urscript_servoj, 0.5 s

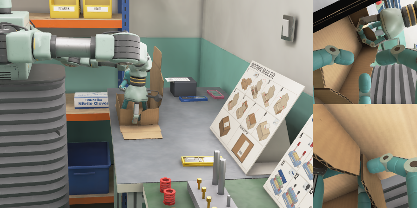R joints 91 12 -108 89 -109 86 24, 477 -14 765, -9 1 -100, -90 -43 7, 1, tips 0 -8 131, 10 5 133, -6 2 132. L joints 53 48 -57 73 -66 89 -107, 517 183 852, -7 -96 -27, 14 -28 95, 33, tips 0 25 132, 22 -12 133, -21 -12 132. Torso joints 269. Base. Camera 214 -1596 1288, 21 94 -27, 98 -21 2
servoj([1.5826, 0.2159, -1.8917, 1.5518, -1.8990, 1.4999, 0.4273]) # right
rq_move(254) # right
set_thumb([0.000, -0.008, 0.131]) # right
set_index([0.010, 0.005, 0.133]) # right
set_middle([-0.006, 0.002, 0.132]) # right
servoj([0.9192, 0.8365, -0.9895, 1.2745, -1.1473, 1.5568, -1.8616]) # left
rq_move(195) # left
set_thumb([0.000, 0.025, 0.132]) # left
set_index([0.022, -0.012, 0.133]) # left
set_middle([-0.021, -0.012, 0.132]) # left
set_torso([0.269])
set_base([0.000, 0.000, 0.0000])

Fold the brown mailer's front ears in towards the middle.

servoj([1.5795, 0.2122, -1.8948, 1.5406, -1.8997, 1.4991, 0.4198]) # right
rq_move(255) # right
set_thumb([0.000, -0.004, 0.129]) # right
set_index([0.002, -0.001, 0.127]) # right
set_middle([0.000, 0.000, 0.128]) # right
servoj([0.8472, 0.8695, -0.9463, 1.3742, -1.1571, 1.4047, -1.8992]) # left
rq_move(186) # left
set_index([0.025, -0.021, 0.135]) # left
set_base([0.000, 0.000, 0.0002])
